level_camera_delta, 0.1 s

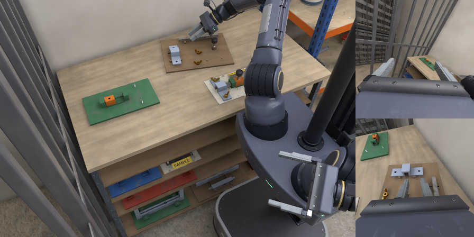R 27 916 1256, -80 57 -16, -20 1 98, 31. L 211 691 377, -93 7 36, 33 -29 90, 110. Base. Camera 1003, -3 77 64, 100 4 0

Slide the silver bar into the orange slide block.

R536508536500503499500 L500500500500500500500 B500500500
